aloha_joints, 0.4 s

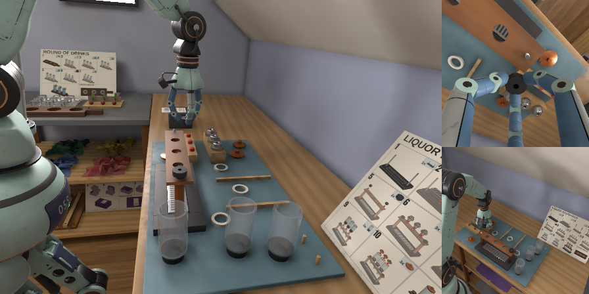R joints -17 12 113 -2 48 -81, 399 127 197, -1 1 -100, -15 99 2, 25, tips 0 -20 146, 18 10 146, -18 10 146. Torso joints 284. Base. Camera 328 -634 449, 21 89 -41, 98 -20 7
[-0.298, 0.214, 1.969, -0.030, 0.838, -1.408, 0.18, 0.000, -0.020, 0.146, 0.018, 0.010, 0.146, -0.018, 0.010, 0.146, 0.284, 0.000, 0.000, 0.000]

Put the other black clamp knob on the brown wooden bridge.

[-0.317, 0.157, 2.048, -0.044, 0.820, -2.284, 0.07, 0.000, -0.010, 0.141, 0.005, 0.003, 0.139, -0.005, 0.003, 0.139, 0.284, 0.000, 0.000, 0.000]
